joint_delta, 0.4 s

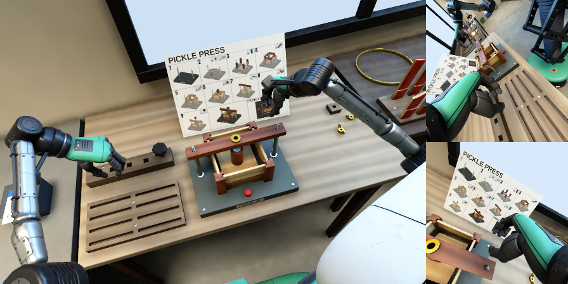R joints 54 23 -41 99 32 -87 51, 571 -58 202, 0 22 -98, 100 -4 -1, 30, tips 16 25 124, 24 70 125, 7 71 125, -10 40 65, -21 39 59. L joints 71 61 -54 59 110 -101 -91, 490 424 197, 0 0 -100, 2 100 0, 19, tips 15 -30 125, 24 -64 125, 7 -64 125, -9 -40 66, -22 -39 59. Torso joints 305. Base. Camera 70 183 796, 59 -6 -81, -24 -97 -10

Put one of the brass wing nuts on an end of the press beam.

R489619550474549532417504t499497501i500501501m500501501r500500501l500500500 L500500500500500500500499t500500499i500500500m500500500r500500500l500500500 B500500500
